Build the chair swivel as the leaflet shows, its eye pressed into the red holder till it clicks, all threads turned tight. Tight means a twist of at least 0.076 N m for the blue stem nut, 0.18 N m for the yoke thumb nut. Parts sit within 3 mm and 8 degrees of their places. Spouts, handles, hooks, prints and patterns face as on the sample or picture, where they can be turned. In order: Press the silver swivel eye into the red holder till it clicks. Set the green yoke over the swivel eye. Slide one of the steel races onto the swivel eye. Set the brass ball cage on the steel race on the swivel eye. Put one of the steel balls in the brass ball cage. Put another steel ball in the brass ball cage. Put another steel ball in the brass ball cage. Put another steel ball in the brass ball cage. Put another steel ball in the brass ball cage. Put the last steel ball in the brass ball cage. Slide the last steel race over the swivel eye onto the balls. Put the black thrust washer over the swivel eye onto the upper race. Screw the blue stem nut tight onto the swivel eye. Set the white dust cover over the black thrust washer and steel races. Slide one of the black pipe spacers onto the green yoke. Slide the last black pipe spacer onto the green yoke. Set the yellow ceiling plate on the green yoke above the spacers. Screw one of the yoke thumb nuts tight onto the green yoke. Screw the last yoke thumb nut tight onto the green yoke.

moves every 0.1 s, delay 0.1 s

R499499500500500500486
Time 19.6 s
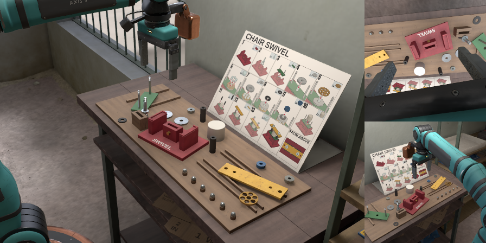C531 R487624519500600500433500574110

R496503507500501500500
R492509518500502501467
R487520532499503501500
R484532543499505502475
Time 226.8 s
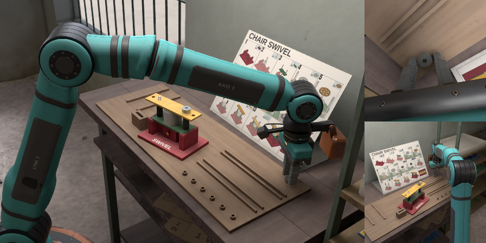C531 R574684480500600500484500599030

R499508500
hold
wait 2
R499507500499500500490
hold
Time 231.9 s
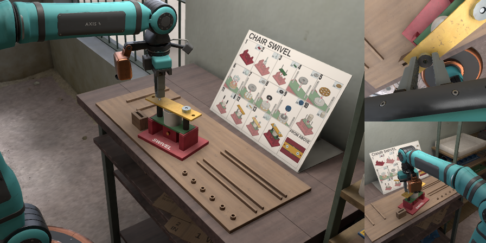C531 R486652538500600500529500404025

hold
hold
R499500500501521499500
R499500500501543499500
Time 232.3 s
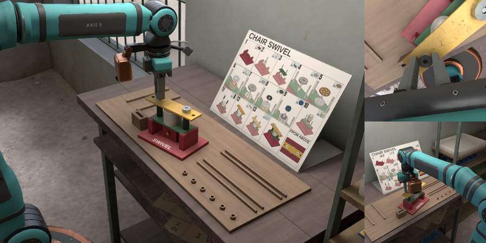C531 R486653538500600499529499404025

R499500500501559500500
R499500500501563499500
R499500500501563499500
R499500500501563499500
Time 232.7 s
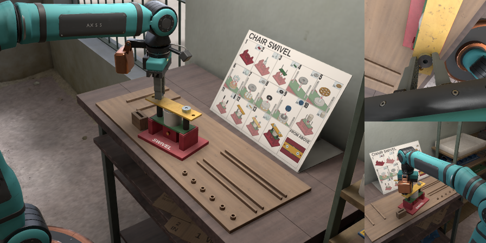C531 R486653538499600499470499405025

R500500500501563499500
R500500501501563499500
R500500501501563499500
R500500501501564499500
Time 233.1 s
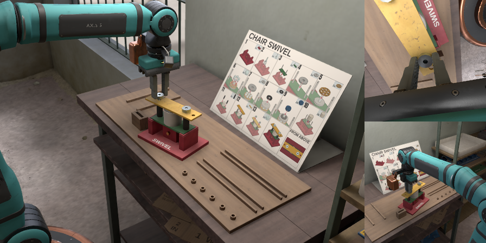C531 R486653538499600499412499452025

R500500501501564499500
R500500501500564498500
R500500501500563498500
R500500501500563498500
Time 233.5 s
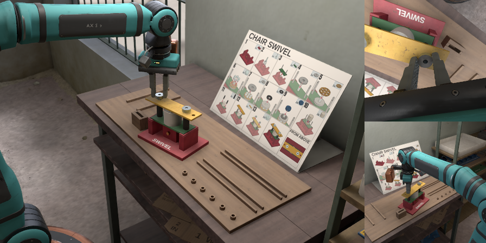C531 R486653538499600499404499528025

R500500500500563498500
R501500500500564498500
R501500500500564499500
R501500500500563499500
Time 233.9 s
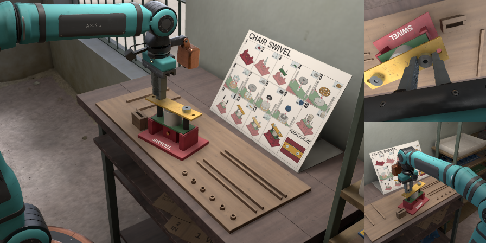C531 R486653538499600500451500587025

R501500500500563499500
R500500500500563499500
R500500500500564499500
R501500500500564499500
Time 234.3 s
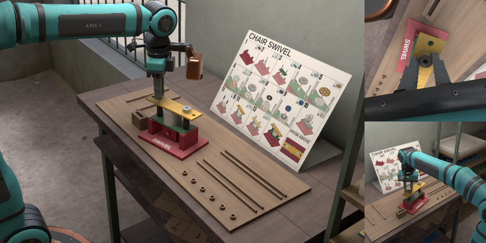C531 R486653539499600500526500597025

R501500500500563500500
R501500499500563500500
R500500499500563500500
R500500499500564500500
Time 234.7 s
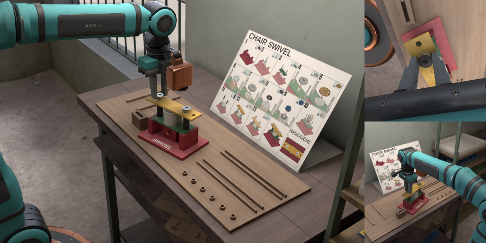C531 R486653539500600500586500551025

R500500499500564501500
R500500499501563501500
R500500499501563501500
R500500499501560501500
